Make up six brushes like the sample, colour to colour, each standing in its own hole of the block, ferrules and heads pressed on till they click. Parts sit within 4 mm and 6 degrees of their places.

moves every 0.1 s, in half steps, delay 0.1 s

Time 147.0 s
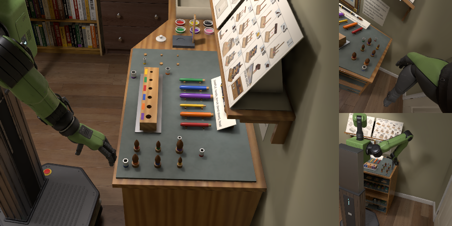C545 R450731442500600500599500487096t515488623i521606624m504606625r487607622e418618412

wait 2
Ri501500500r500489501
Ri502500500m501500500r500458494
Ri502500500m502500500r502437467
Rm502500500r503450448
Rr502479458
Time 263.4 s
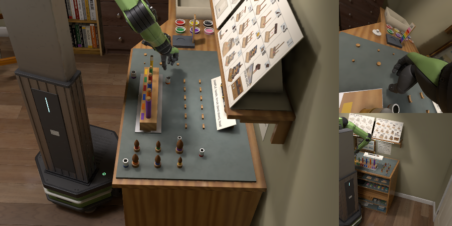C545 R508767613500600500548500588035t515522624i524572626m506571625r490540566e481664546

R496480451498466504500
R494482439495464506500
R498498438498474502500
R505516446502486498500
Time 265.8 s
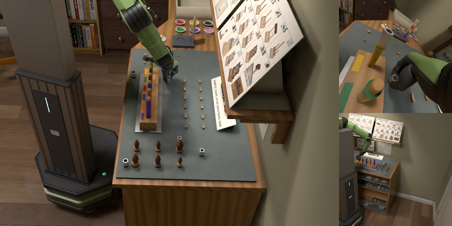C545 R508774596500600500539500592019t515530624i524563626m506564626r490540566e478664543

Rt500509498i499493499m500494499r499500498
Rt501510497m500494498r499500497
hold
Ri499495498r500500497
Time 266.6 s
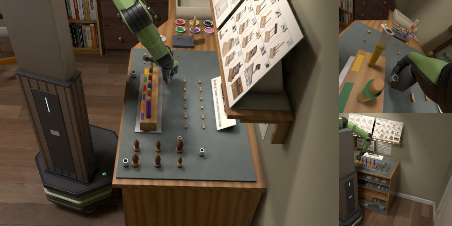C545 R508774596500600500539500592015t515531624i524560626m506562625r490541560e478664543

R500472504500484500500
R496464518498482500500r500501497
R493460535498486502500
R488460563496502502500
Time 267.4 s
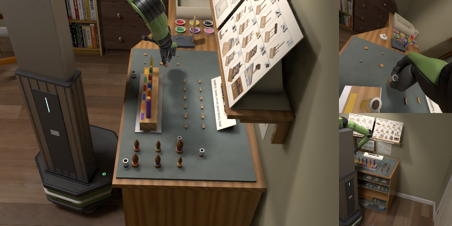C545 R504759618499600496545504589015t515531624i524560626m506562625r490542556e488656547

R478448584503536494500t502513497i499493498
R480444581505536494500
R481440579505536494500m499494497
R483438577505536494500
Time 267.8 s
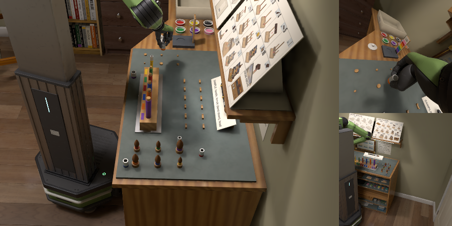C545 R500747635503600499567499575014t515532624i524560626m506562626r490543556e485665551

R483434577504536496500
R485430577504536498500
R487430571502534500500
R490438559502530502500t501511497i499494498m500495498
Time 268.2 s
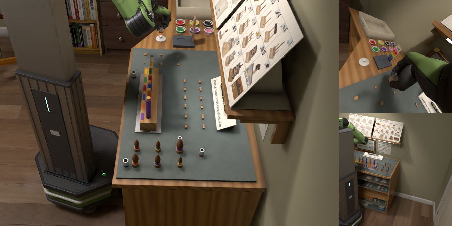C545 R497732651504600501584496555014t515532624i524560626m506561625r490543556e477682562

R494452546502522504500t501509498m500496499
R498474524500512502500
Ri499495498
Rt501510497
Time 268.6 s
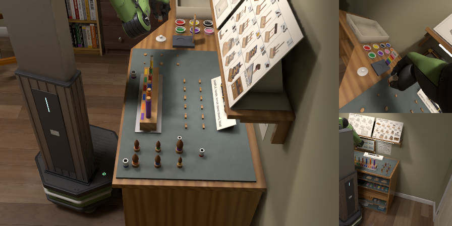C545 R496726658502600501589498546015t515531625i524560625m506561625r490543556e474688571

R500500498
B499500501
B494500508
B484500521
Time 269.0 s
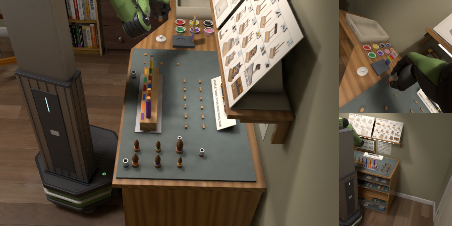C545 R496726658502600501589498546014t515531624i524560625m506562626r490543556e474688571

B471499538
R496498496 B460498552
B452497562
B446497569
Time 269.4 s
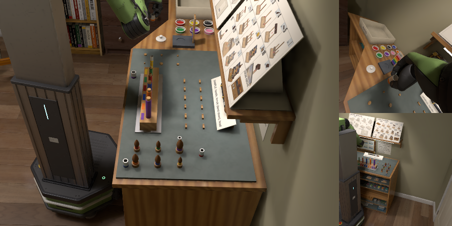C545 R485726658502600501583498556014t515531624i524560625m506562626r490543556e474688570

R500498500 B443496573
R502500500500500500500 B442496574
R500500500 B444496571
B449497564
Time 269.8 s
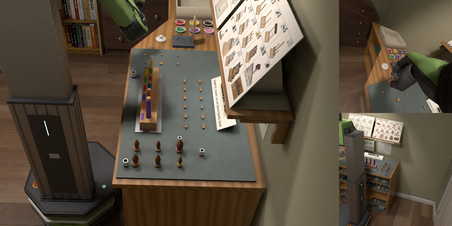C545 R462726653502600501567498574014t515531624i524560625m506562626r490543556e472689565

B457497555
B466498543
B477499529
R502502504 B489499512
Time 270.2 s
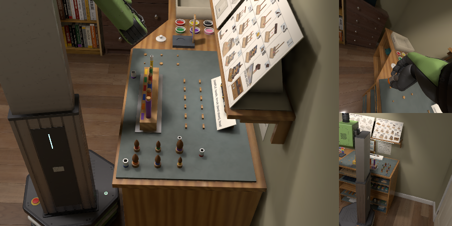C545 R450726648502600502556497583014t515531624i524560625m506562626r490543556e472689562

R502502502 B493499497
B486500484
B472500470
R503496490 B459501456
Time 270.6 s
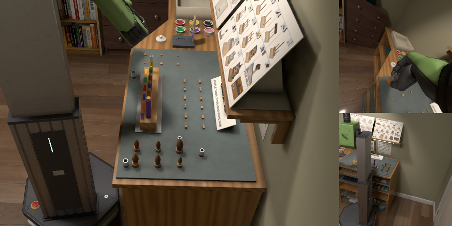C545 R455727641502600501559498581014t515531624i524560625m506562626r490543556e474688553

B449502444
R503496486502502500500 B441503436
B436504432
B434504429
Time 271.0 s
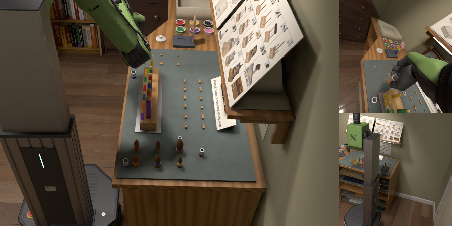C545 R474726602502600501572498569014t515531624i524560625m506562626r490543556e478688513

B435504430
B439504435
B445504441
B455503451
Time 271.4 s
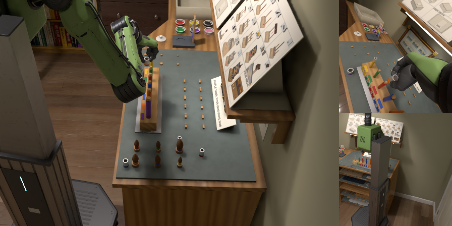C545 R486726562502600501583497556014t515531624i524560625m506562626r490543556e475688479

B465502464
R499502510 B478501478
B490501491
R501502510498500500500
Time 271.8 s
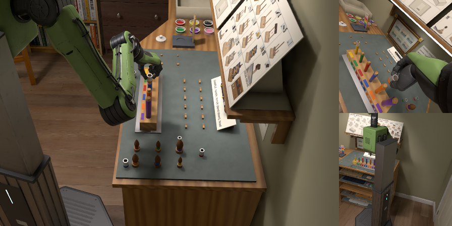C545 R489726538502600501588497547014t515531624i524560625m506562626r490543556e469688452

hold
hold
hold
hold
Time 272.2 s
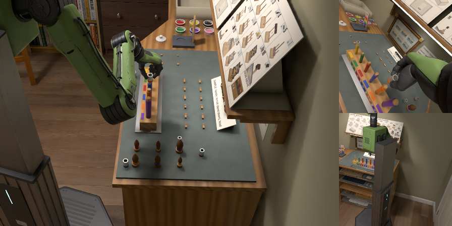C545 R489726540502600501588498548014t515531624i524560625m506562626r490543556e469689453

hold
hold
hold
R496518498500492500500 B500500500
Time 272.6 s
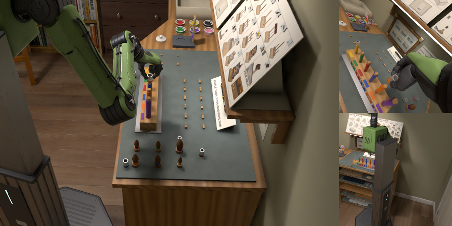C545 R489726540502600501588498547014t515531624i524560625m506562626r490543556e469689453

R494534495500486500500
R497536494500486500500
R498526498500490500500
R498516500500494500500
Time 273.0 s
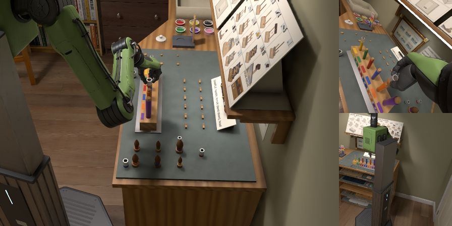C545 R488732539502600501583498555014t515531624i524560625m506562626r490543556e467688450

R498508502
R500504502500498500500
hold
hold
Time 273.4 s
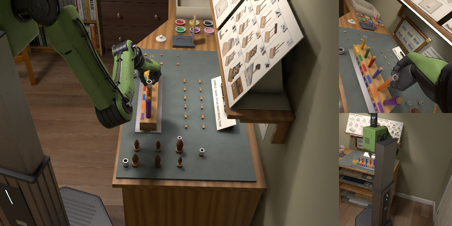C545 R488734539502600501582498557014t515531624i524560625m506562626r490543556e467688450

R500500500498500500500
R500504502494498499500
R500506502494498499500
R500506500494498499500
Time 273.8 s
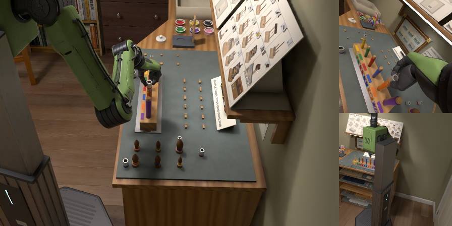C545 R488734539502600498582499558014t515531624i524560625m506562626r490543556e466690451

R498506500496496500500
R498508500
R500510500500496500500
R500510498
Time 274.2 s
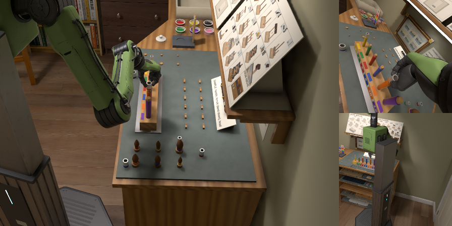C545 R488736539502600496580500559014t515531624i524560625m506562626r490543556e465690451

R500506500500498500500
hold
hold
hold
R500502500500498500500t501515496i498492498m500493497
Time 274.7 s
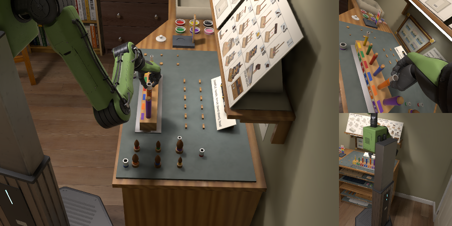C545 R488737539503600496580500560014t515531624i524560625m506562626r490543556e465690451

R500506500t501521492i497488496m500490495
R498512498500498500500t502522492
R498518500500498502500t502522492m500489495
R498520500i498488496
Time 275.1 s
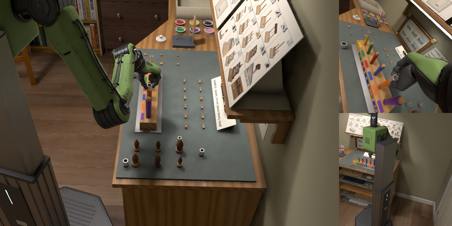C545 R488739539502600496579500561013t515532624i524560625m506561625r490543556e464690451

R500522498498500502500t502523491i498487495m500488495
Rt503526490i497486495m500487495
Rt503529488i497486494m499486494
R504508496498500500500t504530487i497485494m499485494
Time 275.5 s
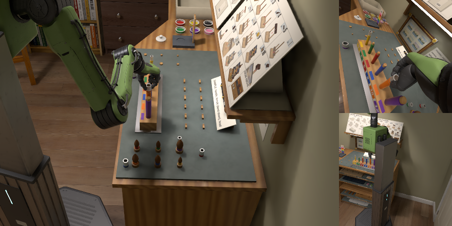C545 R488740539502600496579501562012t515532624i523558625m506561624r490543556e463691451

R504500496
R502492498500502500500
R500486500
R500484500500502500500
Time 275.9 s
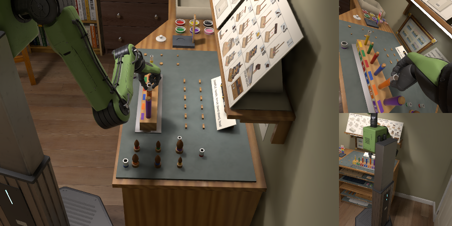C545 R488738539502600496579500561012t515532624i524558625m505561625r490543556e465690451

R498490500500502500500
hold
R500498500
hold
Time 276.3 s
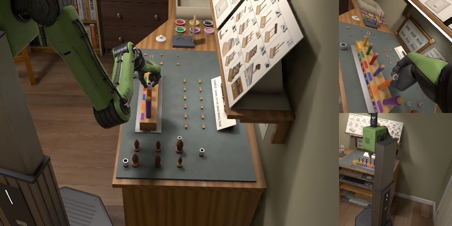C545 R488737539503600496580500560012t516532624i524558625m505561625r490543556e465690451

hold
R498506500
R498510500500496500500t502523492i498489496m500489495
R498512500t500508498i499496499m500496499
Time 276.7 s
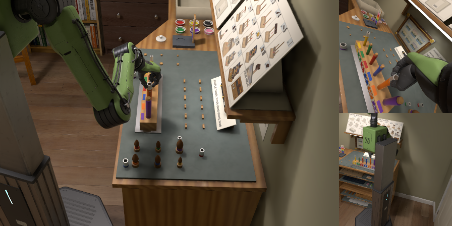C545 R488738539503600496579500561012t515532624i524558625m505561625r490543556e465690451

R498510500500496500500t500499500i500501500m500501500
Rt500498500i500502500m500502500
R500498500t500498500i500503500m500503500
R509480493498502496500t500497500i500504500m500504500
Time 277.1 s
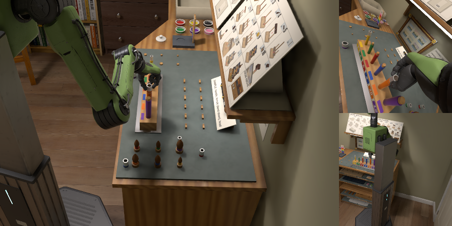C545 R488739539503600496578500563017t515529624i524561625m505563625r490543556e464690450

R524464484499506492500t500497500i500505500m500504500r500499503
R554478479501508488500t500496500i500506500m501504500r500498506
R581508475501510488500r500497507
R589536468501512492500r500499505
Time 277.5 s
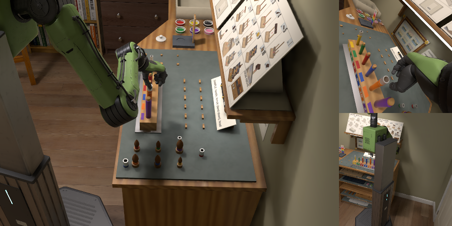C545 R499735535510599496581494559027t515525624i524568625m506568625r490541562e474682448

R582550459502512496500m500501500r500500504
R565558446504510500500i499501500
R549560432504508504500
R539562423503506506500
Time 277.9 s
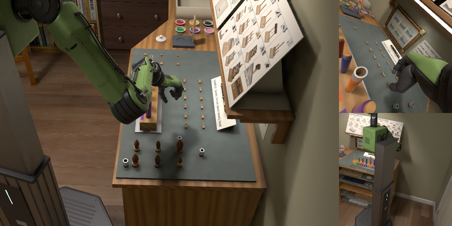C545 R513747524509600497585494552029t515525624i524569625m506569625r490541565e479674442

R534562421503506508500
R532564421501506510500
R527564424501504508500
R520556442501502506500
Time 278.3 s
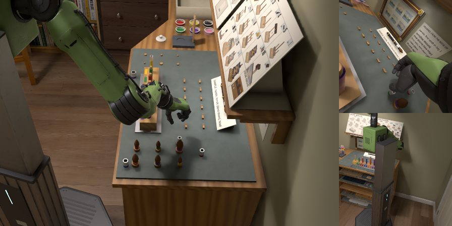C545 R519761507503600499587498549029t515525624i523569625m506569625r490541566e479670437

R512542459502502504500
R506528478502500502500
R503516490
R502506498
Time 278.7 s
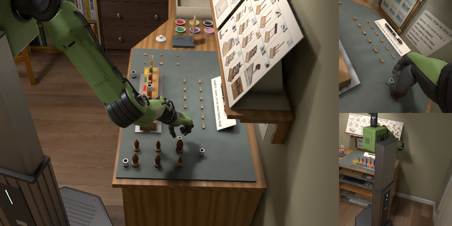C545 R520768501500600500587500549029t515525624i523569625m506569625r490541566e477672436

R500502500500500500500
hold
hold
R500516500
R500530500t500503500i500497500m500498500
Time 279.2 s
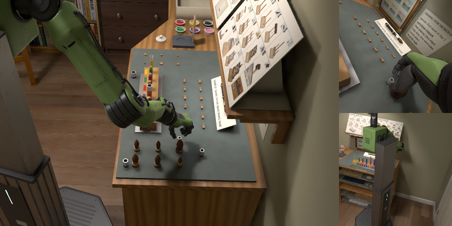C545 R520769501500600500587500549029t515525624i523569625m506569625r490541566e476673437

R500530500t500505499i500498500
R500520502t500502500i500498500m500498500
R500510502t500504499i500498499
R498504500500500500500t500499500i501500500
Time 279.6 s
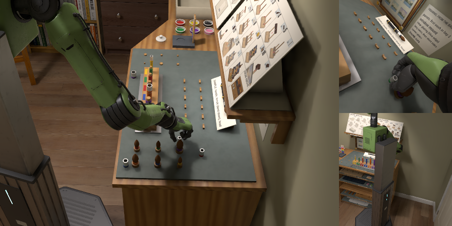C545 R520774501500600500587500549023t515528624i523566625m506567625r490541566e473678439

hold
Rt500502500i500498500m500496500
Ri500496500
Ri500496500m500495500
Rt500503500i500496500m500495500
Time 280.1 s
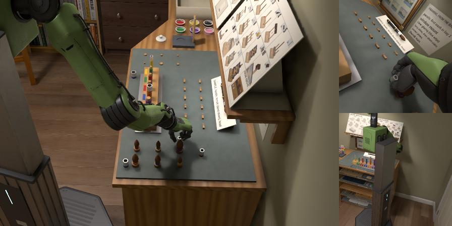C545 R520774501500600500587500549018t515531624i524564625m506563625r490541566e473678439

Ri500496500m500495500
Rt500502500i500496500m500495500
Rt500503500i500496500
Rt500501500i499500500m500499499
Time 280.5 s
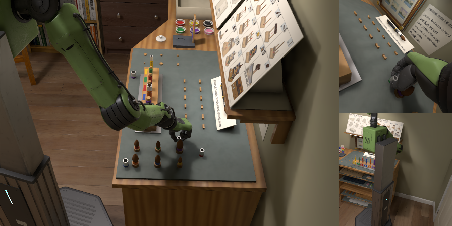C545 R520774501500600500587500549011t515532624i524559625m506558626r490541566e473678439

Rt500505498i499499499m500498498r500500499
Rt500507498i499498499m500497498r500500497
Rt500507498
Ri500497499m500496499r500500497
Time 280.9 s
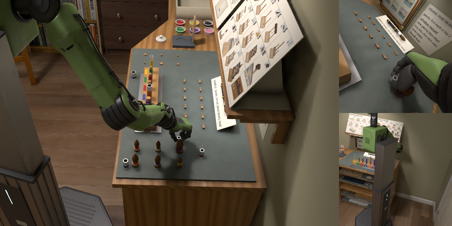C545 R520774501500600500587500549009t516534624i523559625m506558625r490541564e473678439

Ri500496499r500500497
hold
Rt500507498r500501497
R500494500
